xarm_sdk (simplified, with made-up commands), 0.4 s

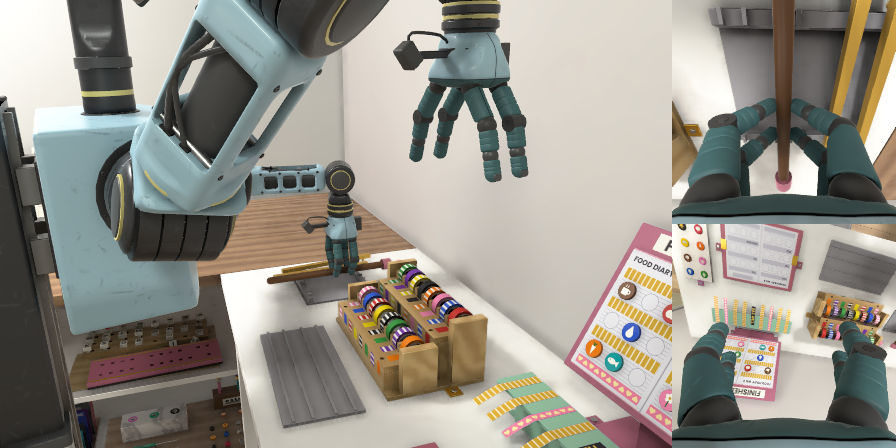R 393 -267 416, 0 0 -100, 0 100 0, 112, tips 19 -66 131, 19 66 131, -19 66 131, -19 -66 131. L 537 310 49, 0 0 -100, 19 98 0, 10, tips 18 13 131, 19 -14 131, -19 -14 131, -19 13 131. Base. Camera -15 -735 532, 44 85 -30, 88 -47 -3
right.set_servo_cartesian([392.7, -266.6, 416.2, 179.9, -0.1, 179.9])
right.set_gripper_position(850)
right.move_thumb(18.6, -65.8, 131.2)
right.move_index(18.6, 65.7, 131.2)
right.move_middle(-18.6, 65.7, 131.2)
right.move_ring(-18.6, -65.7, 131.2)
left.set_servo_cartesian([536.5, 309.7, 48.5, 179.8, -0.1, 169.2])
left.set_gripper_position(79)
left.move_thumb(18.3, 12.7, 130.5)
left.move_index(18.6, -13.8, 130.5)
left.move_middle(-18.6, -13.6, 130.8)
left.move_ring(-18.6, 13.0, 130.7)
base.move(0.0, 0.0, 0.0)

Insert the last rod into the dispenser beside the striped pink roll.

right.set_servo_cartesian([392.5, -266.9, 416.2, 179.9, -0.1, 179.9])
left.set_servo_cartesian([535.5, 315.8, 75.0, 181.6, 0.8, 185.3])
left.set_gripper_position(0)
left.move_thumb(18.3, 0.4, 125.2)
left.move_index(18.6, 4.0, 122.2)
left.move_middle(-18.6, 6.0, 121.4)
left.move_ring(-18.6, -5.6, 122.2)
